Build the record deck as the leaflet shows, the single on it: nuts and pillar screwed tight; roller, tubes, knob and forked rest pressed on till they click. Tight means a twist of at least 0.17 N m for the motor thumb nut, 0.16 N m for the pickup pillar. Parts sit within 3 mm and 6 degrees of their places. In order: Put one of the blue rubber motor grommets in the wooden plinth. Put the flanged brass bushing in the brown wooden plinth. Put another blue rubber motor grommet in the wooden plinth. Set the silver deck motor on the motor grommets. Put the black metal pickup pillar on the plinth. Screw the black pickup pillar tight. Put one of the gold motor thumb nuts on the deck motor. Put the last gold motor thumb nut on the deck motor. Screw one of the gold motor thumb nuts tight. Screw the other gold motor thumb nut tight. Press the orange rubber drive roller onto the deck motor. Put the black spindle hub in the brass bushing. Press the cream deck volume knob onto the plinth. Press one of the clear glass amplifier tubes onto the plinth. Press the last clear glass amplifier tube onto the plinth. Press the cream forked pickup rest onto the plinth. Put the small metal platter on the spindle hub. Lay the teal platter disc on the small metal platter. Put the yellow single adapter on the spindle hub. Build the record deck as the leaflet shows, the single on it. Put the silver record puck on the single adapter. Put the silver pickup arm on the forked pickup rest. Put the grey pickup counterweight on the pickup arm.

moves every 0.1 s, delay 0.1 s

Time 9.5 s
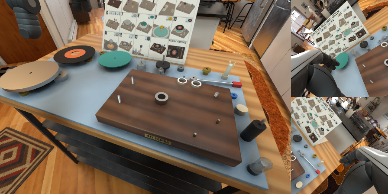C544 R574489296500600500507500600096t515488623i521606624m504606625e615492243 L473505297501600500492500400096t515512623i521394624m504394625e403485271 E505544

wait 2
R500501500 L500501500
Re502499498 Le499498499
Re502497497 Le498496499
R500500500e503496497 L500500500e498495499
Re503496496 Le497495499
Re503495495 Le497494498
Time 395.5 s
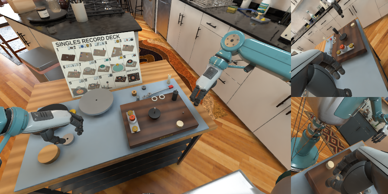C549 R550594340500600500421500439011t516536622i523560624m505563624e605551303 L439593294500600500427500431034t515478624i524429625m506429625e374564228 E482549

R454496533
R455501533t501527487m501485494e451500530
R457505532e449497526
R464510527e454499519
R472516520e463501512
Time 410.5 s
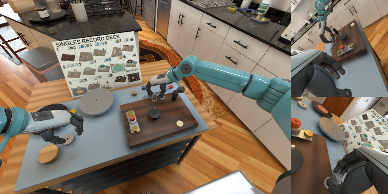C549 R511611358493600501408493537029t515525624i524569625m507569625e594560308 L439593294500600500427500432034t515478624i524429625m506429625e374564227 E482549

R503476504500503500500
R507485512500507499500
R512495521500512499500
R515501528500515499500
R517503531500517499500
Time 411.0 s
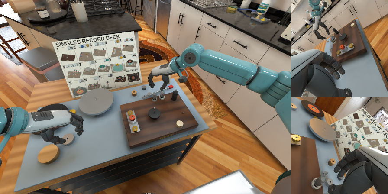C549 R515603365494600501413494549029t515525624i524569625m507569625e595557309 L439593294500600500427500432034t515478624i524429625m506429625e374564228 E482549

R517505531499518498500
R517506531500518498500
R517506531500518498500
R518506532500518499500
R518506532500518499500e489497507
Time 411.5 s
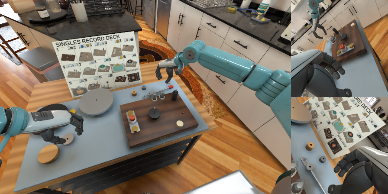C549 R524606382497600501434497575029t515525624i524569625m507569625e591558311 L439593294500600500427500431034t515478624i524429625m506429625e374564228 E482549

R517507531500517498500
R517507530500517498500
R516509528499516499500
R512509523500513499500
R509509517500509499500
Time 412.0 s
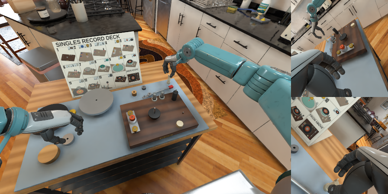C549 R533610398499600500460500592029t515525624i524569625m507569625e582557315 L439593294500600500427500431034t515478624i524429625m506429625e374564228 E482549

R505506508500505499500
hold
R500500500
hold
R499501500
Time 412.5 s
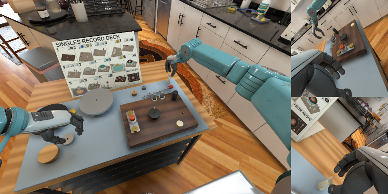C549 R535612401500600500466500594029t515525624i524569625m507569625e580557316 L439593294500600500427500432034t515478624i524429625m506429625e374564228 E482549

R499506500
R499514500500499501500
R499520500
R500523500t500502500i500499500m500497500
R500519500t500504500i500497500m500495500
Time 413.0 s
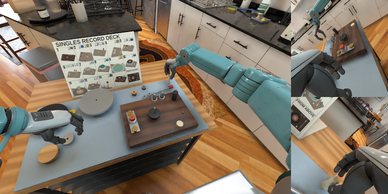C549 R535620401499600500465500594028t515525624i524568625m507568625e578561315 L439593294500600500427500432034t515478624i524429625m506429625e374564228 E482549

R500513500t500504500m500495500
R500506500t500504500i500497500m500495500
Rt500503500i500497500m500495500
Rt500503500i500497500m500495500
Rt500503500i500497500m500495500
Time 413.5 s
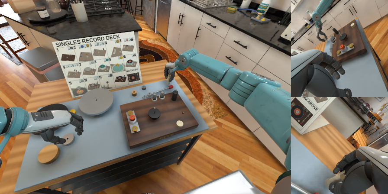C549 R535623401499600500465500594016t515531624i524564625m507560625e576562315 L439593294500600500427500432034t515478624i524429625m506429625e374564228 E482549

Rt500503500i500496500m500495500
Rt500499500m500499499
R501499500i500496500m500500499
R503495501i500496500
R507490502500499500500i500496500
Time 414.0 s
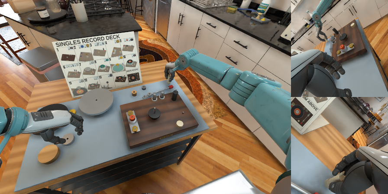C549 R535622401499600500465500594013t515530624i524558625m507558625e577562315 L439593294500600500427500432034t515478624i524429625m506429625e374564227 E482549

R520488504500497500500i500496500
R533487504500495500500i500496500
R541486499500493500500t500501500i500500499
R543485491500491500500t501512497i499496498m499495498
R537484481500490500500t502519494i498494497m499492496e540490483
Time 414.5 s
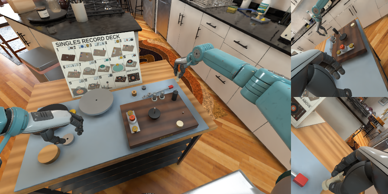C549 R552615400500600500456500590010t515531624i524556625m507557625e588559312 L439593294500600500427500432034t515478624i524429625m506429625e374564227 E482549

R529484471500489500500t502518494i498492497
R518485461500489500500t502520493i498490496m499491496
R508486453499489500500t502523491i498488495m499490495
R499488448499490500500t503526489i497486494m499488494
R492490447499492500500t503528487i496485493m500486493
